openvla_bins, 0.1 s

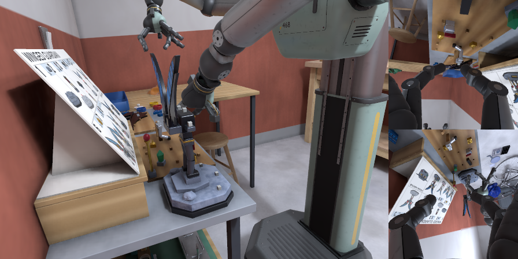R -148 -317 902, 8 95 -31, 100 -9 -2, 56, tips 0 -38 145, 23 101 131, 0 36 147, -23 101 131. L -24 -44 737, -32 47 83, -85 25 -47, 24, tips 0 21 145, 23 -102 129, 0 -20 146, -23 -101 131. Base. Camera 345, -8 -94 -34

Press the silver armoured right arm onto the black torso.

126 125 134 131 128 127 115 128 128 128 128 128 128 128 128 128 128 128 128 116 131 141 130 131 128 49 128 128 128 128 128 128 128 128 128 128 128 128 128 128 128
